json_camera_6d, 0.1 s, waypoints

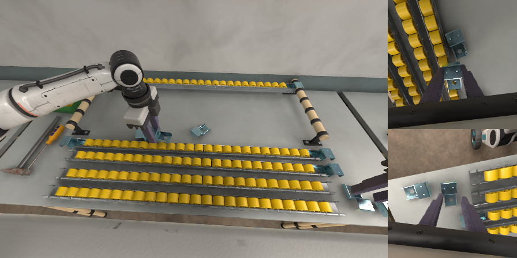R 501 186 437, 0 58 81, -93 -31 22, 45. L -141 18 543, 2 58 82, 16 -81 57, 40. Base. Head 3 54. Camera 525, 0 -58 -81
{"right": {"position": [0.501, 0.186, 0.437], "rotation": [-0.379, 0.752, -0.539, -0.925, -0.311, 0.217], "gripper": 0.045}, "left": {"position": [-0.141, 0.018, 0.543], "rotation": [-0.986, -0.120, 0.112, 0.163, -0.807, 0.568], "gripper": 0.040}, "base": [0.000, 0.000, 0.000], "head": [0.050, 0.949]}

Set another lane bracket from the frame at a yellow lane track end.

{"right": {"position": [0.507, 0.202, 0.432], "rotation": [-0.174, 0.799, -0.575, -0.985, -0.140, 0.102], "gripper": 0.045}, "left": {"position": [-0.251, 0.035, 0.531], "rotation": [-0.992, -0.094, 0.082, 0.125, -0.811, 0.572], "gripper": 0.000}, "base": [0.000, 0.000, 0.000], "head": [0.068, 0.945]}
